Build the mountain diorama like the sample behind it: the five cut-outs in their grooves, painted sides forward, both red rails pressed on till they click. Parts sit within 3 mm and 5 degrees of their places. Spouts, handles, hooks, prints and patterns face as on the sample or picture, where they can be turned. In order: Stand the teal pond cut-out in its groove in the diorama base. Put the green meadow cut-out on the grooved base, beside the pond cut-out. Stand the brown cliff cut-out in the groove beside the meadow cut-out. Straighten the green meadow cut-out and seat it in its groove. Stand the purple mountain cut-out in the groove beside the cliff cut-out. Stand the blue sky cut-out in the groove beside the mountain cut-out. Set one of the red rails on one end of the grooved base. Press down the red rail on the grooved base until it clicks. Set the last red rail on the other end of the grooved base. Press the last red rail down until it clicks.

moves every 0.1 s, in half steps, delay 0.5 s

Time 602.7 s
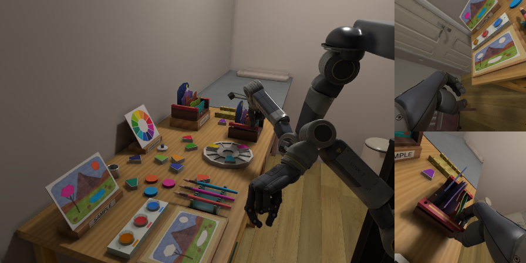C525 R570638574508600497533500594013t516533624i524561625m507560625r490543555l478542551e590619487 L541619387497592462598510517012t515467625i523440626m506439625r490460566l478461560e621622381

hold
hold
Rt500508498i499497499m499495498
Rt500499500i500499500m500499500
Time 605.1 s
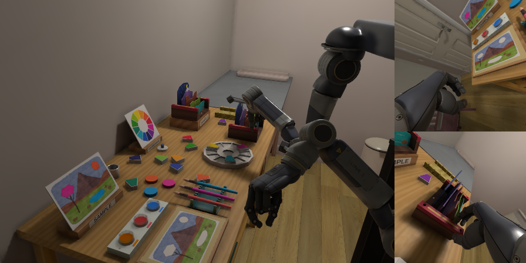C525 R569637572513598516535480591025t515526625i524567625m506567625r490540566l478539560e601622484 L541619387497592462598510517012t515467625i523440626m506439625r490460566l478461560e621622381

R463508504524502482500
R457510512517502488500
R465514512511502493500
R483518506
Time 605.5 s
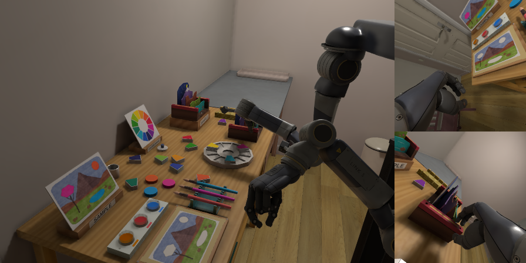C525 R567638570527589536533456584025t515526625i524567625m506567625r490540566l478539560e607623484 L541619387497592462598510517012t515467625i523440626m506439625r490460566l478461560e621622381

R498522500
R502528498i500499500
R504536500
R504542502i499495500
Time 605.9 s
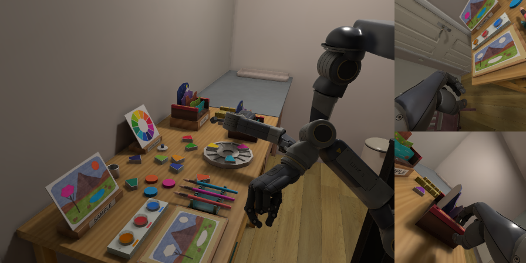C525 R559640572537580548529441576025t515526625i524567625m506567625r490540566l478539560e598621483 L541619387497592462598510517012t515467625i523440626m506439625r490460566l478461560e621622381

R506544505i499493500m500494500
R507542509i500490499m500492499
R509530513i500487499m500489499
R509510515i500485498m500487498
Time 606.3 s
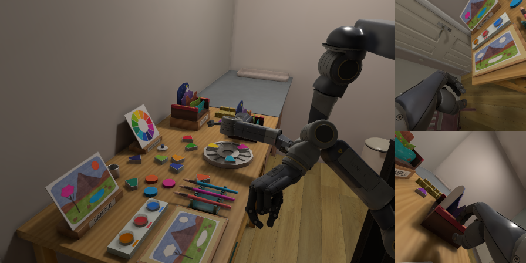C525 R558642571537578551529439574030t515526625i524572626m506572626r490540566l478539560e597621483 L541619386497592462598510517012t515467625i523440626m506439625r490460566l478461560e621622381

R507490511i500485498m500486498
R506474503i500487497m500489498
R502470496i499490497m500493498
Ri500500499m500503501
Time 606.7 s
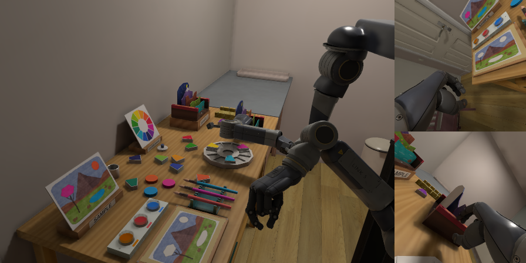C525 R557642571537577552528437572033t515526625i524574626m506574626r490540566l478539560e597621483 L541620386497592462598510517012t515467625i523440626m506439625r490460566l478461560e621622381

R502492496i500507501m500506501
Ri500508502m500507501
hold
hold
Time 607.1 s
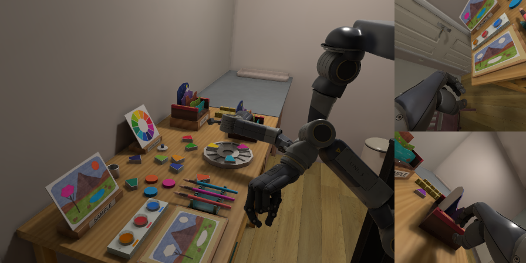C525 R558638572537579548529441575018t515526625i524559624m506560624r490540566l478539560e597621483 L541619388497592461598510516012t515467625i523440626m506439625r490460566l478461560e621623381

hold
R502498500
hold
hold
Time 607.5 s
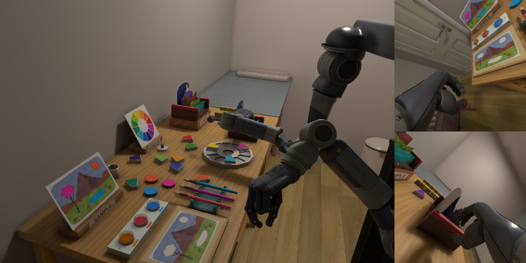C525 R558637571537580548529441576025t515527625i523566625m506567625r490540566l478539560e597621483 L541619387497592462598510517012t515467625i523440626m506439625r490460566l478461560e621622381

hold
R502488498
R502476498
R504460498
R508446497t500497500i500504500m500503500e491498493
R519440494t500488500i500512500m500512500
R529438489t500483500i500517500m500517500
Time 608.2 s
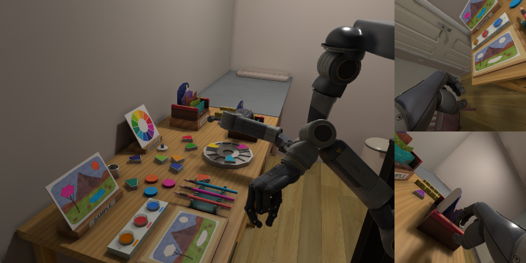C525 R558637572537580548529441576025t515527625i523566625m506567625r490540566l478539560e597621483 L541619387497592462598510517012t515467625i523440626m506439625r490460566l478461560e621622381

R546434483
R557434478
R557438478
R550444481
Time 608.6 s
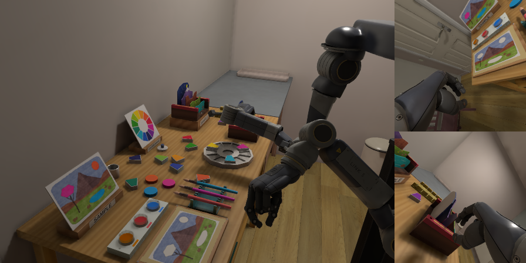C525 R559627571537580548529442576028t515526625i523568625m506569625r490540566l478539560e596621482 L541619387497592462598510517012t515467625i523440626m506439625r490460566l478461560e621622381

R535460488
R523476492
R513488495
hold
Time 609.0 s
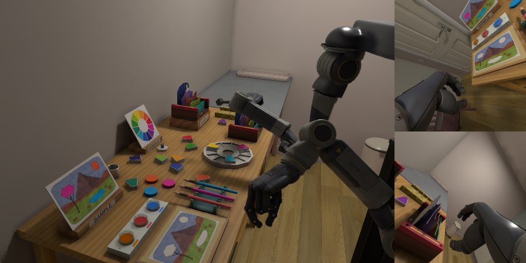C525 R569613567537580548529442576059t515510625i523584625m506584625r490540566l478539560e602622483 L541619387497592462598510517012t515467625i523440626m506439625r490460566l478461560e621622381

hold
hold
hold
hold
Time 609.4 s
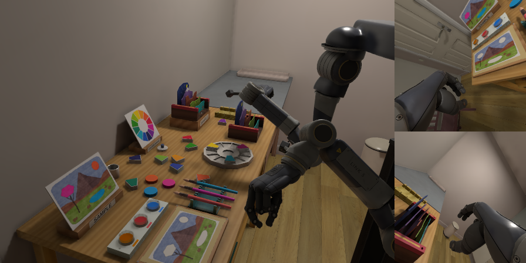C525 R575606565537580548529441576060t515510625i523584625m506585625r490540566l478539560e604622483 L541619387497592462598510517012t515467625i523440626m506439625r490460566l478461560e621622381

hold
hold
hold
hold
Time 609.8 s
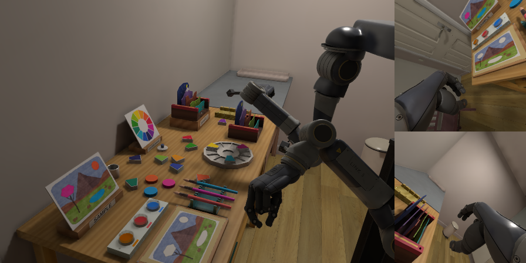C525 R575606565537580548529441576060t515510625i523584625m506585625r490540566l478539560e604622483 L541619387497592462598510517012t515467625i523440626m506439625r490460566l478461560e621622381

hold
hold
hold
hold
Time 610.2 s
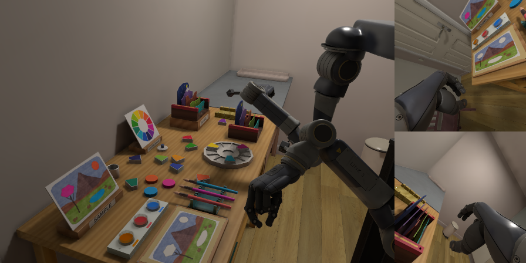C525 R575606565537580548529441576060t515510625i523584625m506585625r490540566l478539560e604622483 L541619387497592462598510517012t515467625i523440626m506439625r490460566l478461560e621622381

done
